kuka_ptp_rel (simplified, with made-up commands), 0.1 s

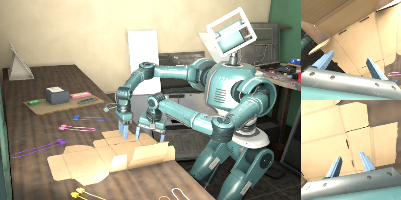R joints 92 26 -101 77 94 -79 50, 546 -127 851, 2 2 -100, 2 -100 -2, 55. L joints 78 28 -75 93 -96 86 -66, 484 53 887, 3 -23 -97, 77 -62 17, 99. Torso joints 324. Base. Camera 1025 1261 1516, -39 -87 -31, -92 40 3

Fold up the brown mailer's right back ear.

R: PTP_REL {A1 -0.60, A2 -0.37, A3 0.01, A4 -4.62, A5 0.69, A6 1.60, A7 -4.42}
L: PTP_REL {A1 -0.59, A2 -0.79, A3 -0.03, A4 -2.69, A5 -0.32, A6 -0.54, A7 4.16}
SET_torso({t1 1.0})
